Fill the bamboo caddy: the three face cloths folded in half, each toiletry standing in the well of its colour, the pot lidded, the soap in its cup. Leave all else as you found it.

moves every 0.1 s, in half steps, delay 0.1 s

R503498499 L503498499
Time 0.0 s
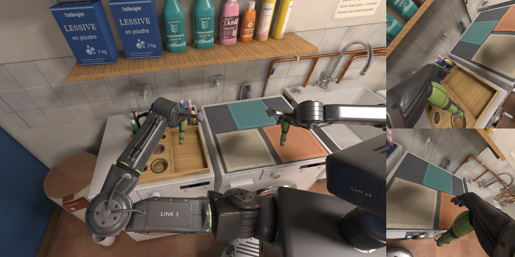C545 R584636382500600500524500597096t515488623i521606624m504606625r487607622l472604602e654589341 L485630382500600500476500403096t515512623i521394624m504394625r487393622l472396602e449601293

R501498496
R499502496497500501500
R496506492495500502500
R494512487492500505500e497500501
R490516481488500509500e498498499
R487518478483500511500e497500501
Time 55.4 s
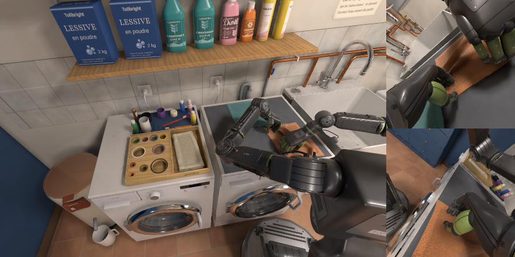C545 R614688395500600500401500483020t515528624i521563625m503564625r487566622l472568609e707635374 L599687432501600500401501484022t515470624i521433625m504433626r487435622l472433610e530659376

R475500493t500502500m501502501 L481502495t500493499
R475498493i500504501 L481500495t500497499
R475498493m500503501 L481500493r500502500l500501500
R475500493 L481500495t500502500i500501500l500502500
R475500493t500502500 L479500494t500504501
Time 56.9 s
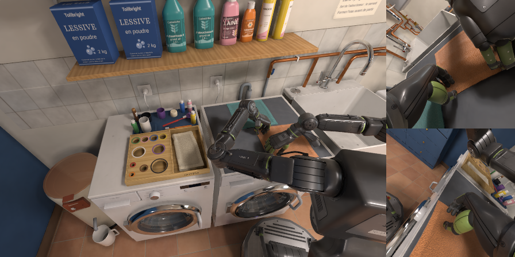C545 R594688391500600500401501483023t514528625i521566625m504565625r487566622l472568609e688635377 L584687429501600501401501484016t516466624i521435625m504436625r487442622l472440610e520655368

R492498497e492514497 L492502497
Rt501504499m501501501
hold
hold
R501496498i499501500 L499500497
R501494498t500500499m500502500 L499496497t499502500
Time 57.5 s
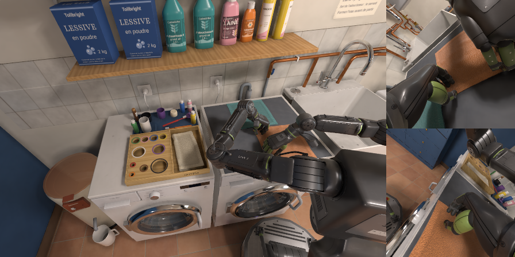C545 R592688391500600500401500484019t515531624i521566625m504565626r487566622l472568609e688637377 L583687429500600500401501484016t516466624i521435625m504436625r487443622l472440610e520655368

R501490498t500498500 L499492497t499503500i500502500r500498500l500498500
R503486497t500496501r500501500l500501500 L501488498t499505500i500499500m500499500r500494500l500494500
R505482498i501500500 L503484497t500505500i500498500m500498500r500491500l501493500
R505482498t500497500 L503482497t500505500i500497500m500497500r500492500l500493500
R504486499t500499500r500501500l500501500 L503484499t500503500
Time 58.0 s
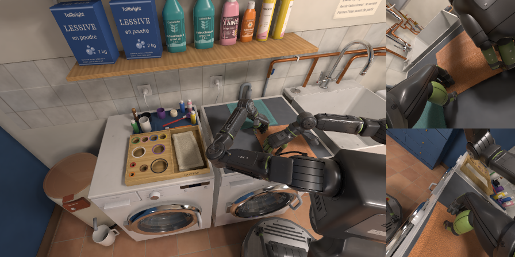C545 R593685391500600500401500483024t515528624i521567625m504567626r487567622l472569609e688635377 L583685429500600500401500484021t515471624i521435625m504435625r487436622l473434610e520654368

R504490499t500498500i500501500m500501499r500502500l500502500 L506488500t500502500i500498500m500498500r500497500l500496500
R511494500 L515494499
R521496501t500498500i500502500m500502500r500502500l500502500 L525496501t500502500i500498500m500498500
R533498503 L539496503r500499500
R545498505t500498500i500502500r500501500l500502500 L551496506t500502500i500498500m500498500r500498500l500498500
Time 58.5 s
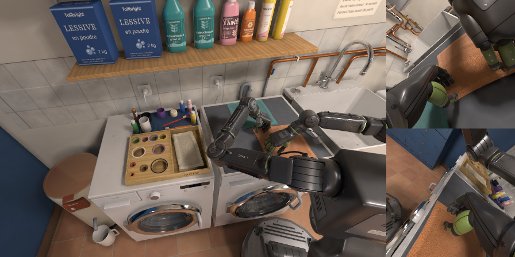C545 R595684392500600500401500484027t515526624i521568625m504568625r487569622l472570609e690635377 L586684430500600500401500484026t515474624i521432625m504432625r487432622l473430610e521655370

R553498506l500501500 L561498507
R555500507t500498500i500502500m500501500r500502500l500502500 L565496508t500502500i500498500m500498500
R555500507i500501500l500501500 L564496506i500499500
R550498508t500498500i500501500m500502500l500502500e541494491 L559498506t500502500i500499500r500499500l500498500
R541498504i500501500e532494493 L549498505i500499500m500499500
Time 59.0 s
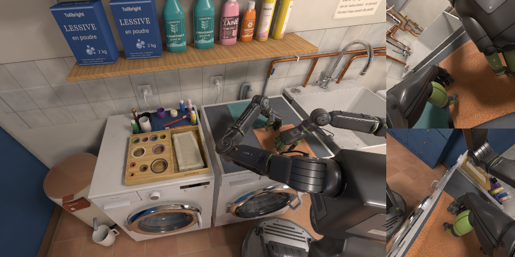C545 R610684394500600500401500484031t515523624i521570625m504570625r487571622l472573609e705635374 L603683432500600500401500484032t514476624i521430625m504429625r487430622l473428610e534659380

R531498503r500501500 L537496503r500499500
R519498500 L522498499
R509500499 L509500499
R503504499 L503502499
R501508498 L501506498
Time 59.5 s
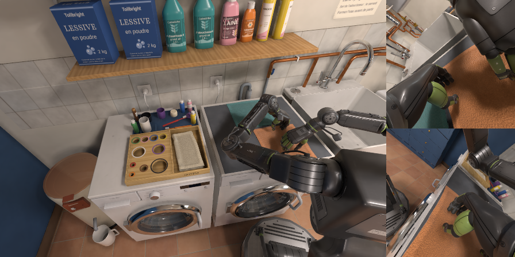C545 R616684395500600500401500483034t515522624i521571625m504571626r487572622l472574609e708636373 L610684433500600500401500484034t514477624i521429625m504429625r487429622l473426610e538660382

R501510498 L501510496
R501510498 L501510496
R501510498 L501510498
R501510496 L501508498
R501508496 L503506499
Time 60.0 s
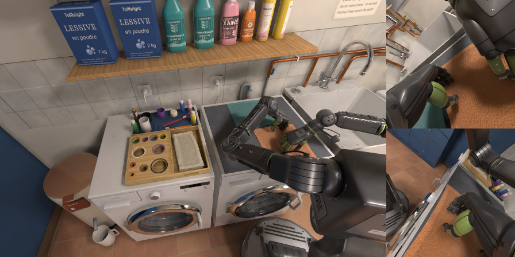C545 R616688395500600500401500483034t515522624i521571625m504571626r487572622l472574609e708638373 L610687433500600500401500484034t514477624i521429625m504429625r487429622l473426610e538661381

R503504499 L503504497
hold
Rm499501500 L501500498
Li500499500
Lt501500500m501499500
Rr500496500l500496500 Lr500503500l500504500
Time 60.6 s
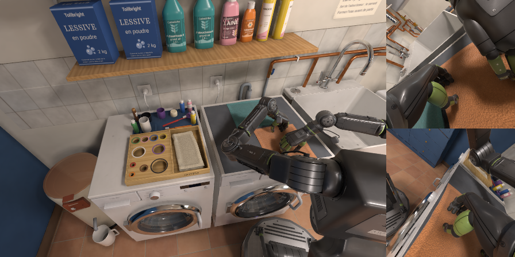C545 R616688395500600500401500483034t515523624i521571625m504571625r487572622l472574609e708638373 L610688433500600500401500484033t514478624i521429625m504429625r487429622l473426610e538661381

Rt501505500i500497500m500498500r500494500l500494500 Lt501494500i500502500m500501500r500506500l500506500
Rt501510498i500495499m500497499 Lt501489498i500505499m500503499
Rt501514497i500493499m500496499 Lt502483496i499508498m500505499
Rt501513497i500493499m500495499r500498500l500498500 Lt501485496i499509498m500506499r500502500l500502500
Rr500498500l500498500 Lr500502500l500502500
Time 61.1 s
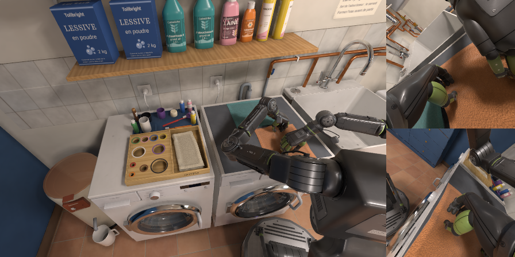C545 R616689395500600500401500483017t516535622i521566625m504568624r487566622l472568609e708638373 L610688434500600500401500484014t516463621i521436624m504433624r487435622l472432610e538661381

Rt500505499i500495499m501496500r500497500l500497500 Lt500495499i500505500m500504500r500503500l500503500
Rm500497500r500496500l501497500 Lt500498500m500504500r500503500l500503500
Rt500501500l501497500 Lr500503500l500503500
Ri500498500m500497500r500497500l500497500 Lt500500501i500502500m500503500r500503500l500503500
Rt500501500i500498500 Lt500501501m500502500r500503500l500503500
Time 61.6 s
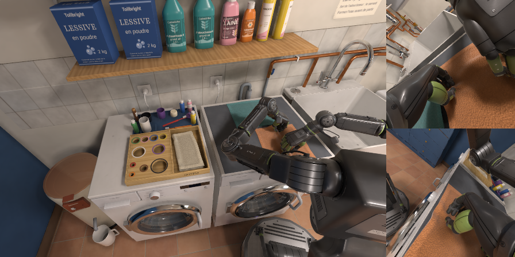C545 R616689395500600500401500483009t516539621i521562624m504565624r487562622l473564609e708638373 L610688433500600500401500484006t516459620i520440624m504437624r487438622l472436610e538661381

Rt500503500i500497500m500497500l500498500 Lm500502500
Rt501505499i499496499m500496499r500498500 Lt500499500i500502500m500503499r500502500l500502500
Rt501507498i499494499m500496499l500498500 Lt500497499i500503499m500503499r500502500l500502500
Rt500505499m500496499r500497500l500498500 Lt500497500i500502500
Rt500501500i500498500m500498500l500498500 Lt500499500m500502500
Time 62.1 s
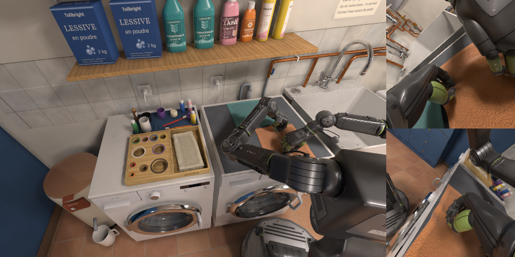C545 R616689395500600500401500483000t516544620i520558624m504560624r487559622l472561609e708638373 L610688434500600500401500484003t516459621i520442624m504439624r487442622l472440610e538661381

Rt499498501r500498500l500498500 Lt499501501r500501500l500501500
Rt499496502i501500500r500498500l500498500 Lt499502501r500502500l500502500
Rt499495502l500498500 Lt499503502i500499501m500500501
Rt500495502i500501501m500500501 Lt500504502
Rt500496501r500499500 Lt500503501r500501500l501501500
Rl500499500 Lm500501500r500502500l501502500
Rt500497501r500499500
R501498498 L501498498t500502501
R501496496i500501500 L501496498
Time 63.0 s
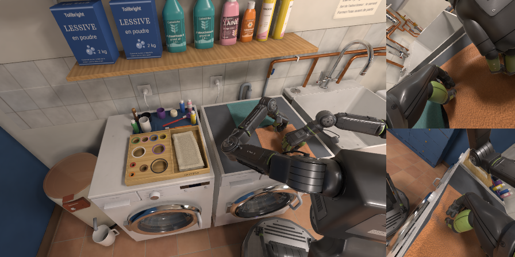C545 R616688395500600500401500483006t515537623i521558625m504559625r487555622l472557609e708638373 L610688434500600500401500484006t516463623i520443625m504441625r487446622l473444610e538661381

R501492496r500499500l500499500 L501494498
R501490498 L501492498
R501488498 L501490498r500501500l500501500
R501486498t500495500i500504500m500504500r500508500l499509500 L502488501
R501488496l500507500 L502490501t500501500m500499501r500499500l499499500
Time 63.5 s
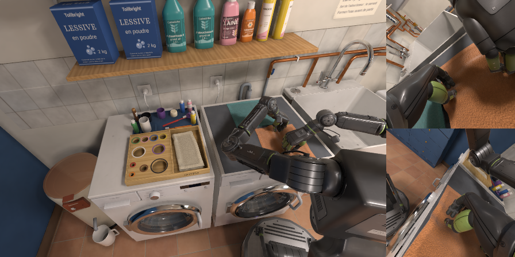C545 R616687395500600500401500483008t515536624i521559625m504559625r487554622l472556609e708637373 L610687434500600500401500484008t515465624i520442625m504442625r487446622l473444610e538661381

R501490496m500504500r500509500l500507500 L503492499t500503500i501498501m500498501r500494500l499494500
R503492499t500495500i500505500m500505500r500507500l501507500 Lt500507500i501493500m500493500r501492499l499488500
R503492499r500505500 L501496498t500504500i500496500m500497500r500492500l500492500
R501492498t500494500i500506500m500505500r500506500l501507500 Lt500508500i500492500m500492500r500491500l501491500
R501492498 Lt500503500i500497500m500497500l501496500
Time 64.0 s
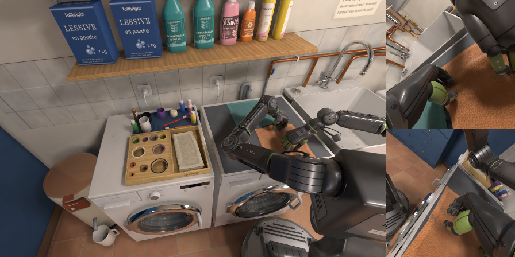C545 R616685395500600500401500483023t515528624i521566625m504566625r487566622l472568609e708636373 L610685434500600500401500484018t515470624i521437625m504437625r488438621l472435610e538660382

Rt500494500i500505500m500505500r500505500l500505500 Lt500508500i500492500m500492500r500491500l500492500
R501494498m500504500r500504500l500504500 Lt500502500i500498500m500498500r500496500l500497500
Rt500494500i500505500m500506500r500505500l500505500 L502498501t500507500i500493500m500493500r500492500l500492499
R501494496l500504500 Lt500503500i500497500m500497500r500497500l500497499
Rt500494500i500506500m500505500r500505500l500505500 L501496498t500508500i500493500m500493500r500493500l500493500
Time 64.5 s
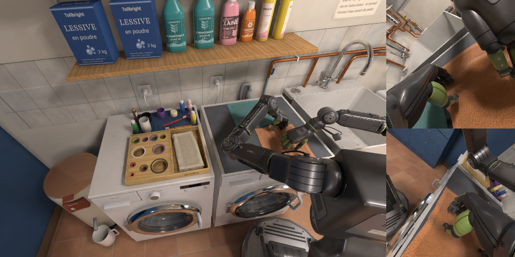C545 R616683395500600500401500483037t515521624i521573625m504573625r487574622l473576609e708636373 L610685434500600500401500484034t515478624i521428625m504428625r487427622l472426609e538660382

R503496499
Lt500504500
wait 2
Rt500497500i500502500m500503500r500503500l500503500 Lt500503500i500497500m500497500r500497500l500497500
hold
R501496496
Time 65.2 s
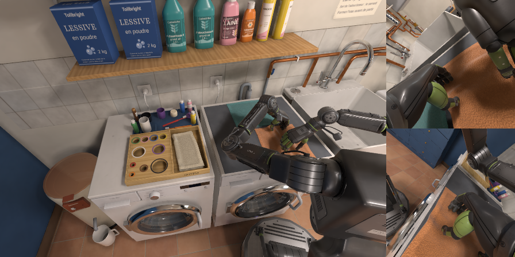C545 R616683395500600500401500483049t515515624i521579625m504579625r487579622l472581609e708635373 L610685434500600500401500484048t515485624i521422625m504421625r487421622l472419610e538660382

Rt500499501
Rt500499501i500502501m500501500r500502500l500502500 Lt500502500i500498500m500498500r500499500l500499500
hold
Ri500501500m500501500 L501500498i500499500m500499500r500499500
L501502498
L501504498
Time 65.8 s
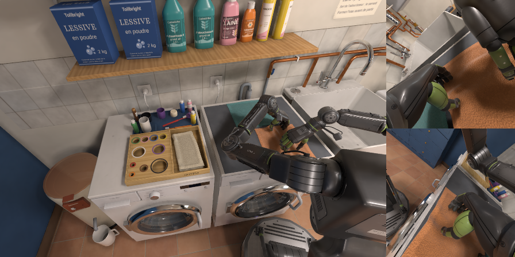C545 R616683395500600500401500483053t515512625i521581625m504581625r487582622l472584609e708635373 L609686434500600500401500484054t515488624i521419625m504418625r487419622l472416610e538660382

L503504499
L503506497
L501506496
L501506498
L501504498
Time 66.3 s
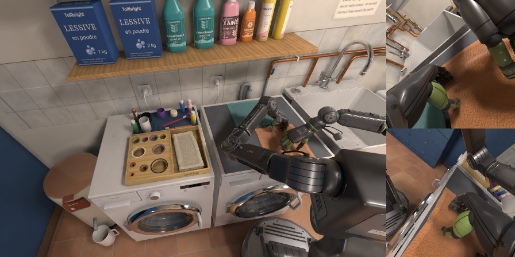C545 R616683395500600500401500483054t515512625i521581625m504581625r487582622l472584609e708635373 L610687434500600500401500484054t515488624i521419625m504418625r487418622l472416610e538661381

L501504498
hold
hold
Lt500497500i500501500r500506500l500506500
Lt500493500i500503500m500502500
Lt501489499i500505500m500503500
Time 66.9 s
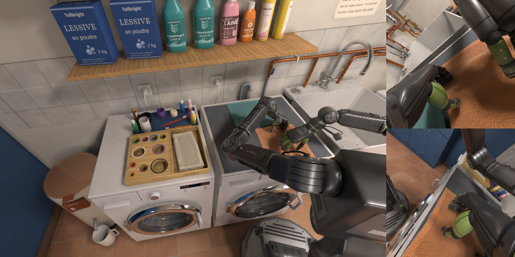C545 R616683395500600500401500483054t515512625i521581625m504581625r487582622l472584609e708635373 L610688435501600500401501484053t515487624i521419625m504419625r487423622l472421610e538661381

hold
Lt501487498i500507499m500505499r500502500l501501500
Lt500492499r500503500l501503500
R501498498 Lt500496500m500505500r500503500
Lr500503500l500504500
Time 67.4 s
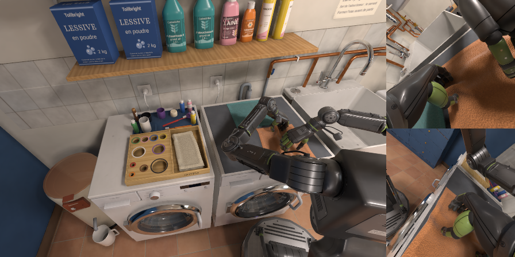C545 R616683395500600500401500483054t515512625i521581625m504581625r487582622l472584609e708635373 L610688435501600500401501484038t516476623i521424625m504422624r487426622l473424610e538661381

Lt499500500i500503500
Lt499501500m500503500r500503500l500503500
Lt499500500i500503500
hold
Lt500497500i500504500m500504500
Lt500491498i499506499m500506499
Lr500501500l500501500
Lt500494499i500504500m500506499r500502500l500502500
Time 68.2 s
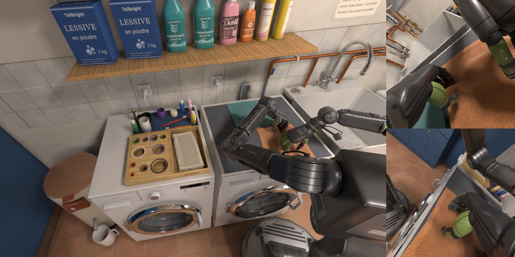C545 R616683395500600500401500483054t515512625i521581625m504581625r487582622l472584609e708635373 L610688435501600500401501484030t516472623i521429624m504425625r487430622l473428610e538661381

Lt500500501r500502500
Lt500503501i500501500m500503500r500502500l500502500
Lt500504501r500502500l500502500
Lm500502500r500502500l500503500
Li500500501l500502500
Lt499504501r500499500l500499500
Lt499503501i500498500m500500501
Lt500496500i500501500m500502500r500499500l500499500
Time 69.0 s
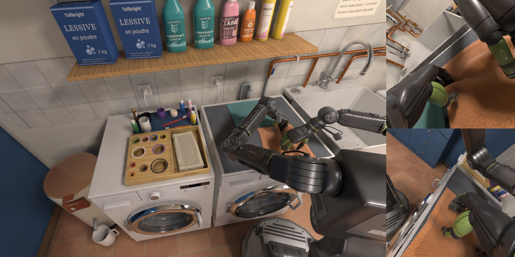C545 R616683395500600500401500483054t515512625i521581625m504581625r487582622l472584609e708635373 L610688435501600500401501484028t515472623i521431625m504428625r487433622l472431610e538661381

Lt501489498i500505499m500504499
Lt501482495i500509498m500506498r500501500
Lt502476491i500514496m500509497r500502500l500502500
Lt501483493i500511497m500507498r500503500
Lt501488495i500510498m500507499r500503500l500503500
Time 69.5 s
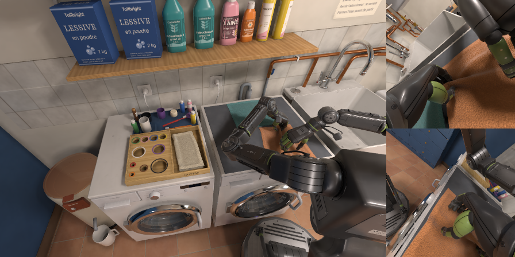C545 R616683395500600500401500483054t515512625i521581625m504581625r487582622l472584609e708635373 L610688435501600500401501484004t517455619i521438623m504434623r487435622l472433610e538661381

Lt501490496i499509498l500503500
Lt502485493i499512496m500506499r500502500
L499502497t501486494i499512496r500503500l500503500
L499502497t502483492i500513496m501505499
Lm501505499r500503500l500503500
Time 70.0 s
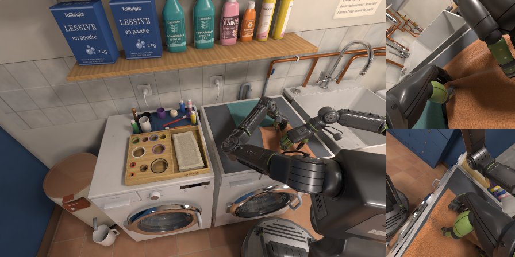C545 R616683395500600500401500483054t515512625i521581625m504581625r487582622l472584609e708635373 L610688434501600500401501484001t516454620i520438624m504438623r487439622l472437610e538661381

Lt502481490i500516494m501506498
Lt502480489i499517494m500507498r500502500
Lt502479489l500501500
hold
Li499518494m500507498r500501500l500501500
Lt503478488r500502500l500502500
hold
Lt503477488i500519493m500507497
Lr500501500
Lm501507497l501501500
Lm501508497r500501500
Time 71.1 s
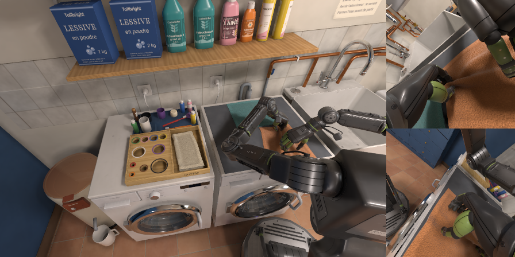C545 R616683395500600500401500483054t515512625i521581625m504581625r487582622l472584609e708635373 L610688435501600500401501484000t517454621i521438625m504440624r487444622l473442610e538661381

Lt503477487
Li499520492
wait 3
R503502499 L500500500
R502506501 L498498499
R500510500 L501494498
R501510498 L501490498
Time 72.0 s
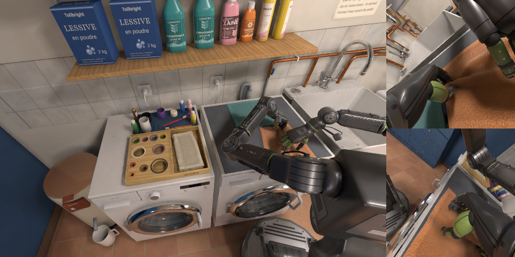C545 R616684395500600500401500483054t515512625i521581625m504581625r487582622l472584609e708636373 L609688434500600500401500484000t516454621i520438625m504441624r487444622l473442610e538661381

R501510498 L501486498t503476487
R503510499 L501486498
R501510498 L501486498l500501500
R503510499 L501486498r500501500
R501508498 L501488498
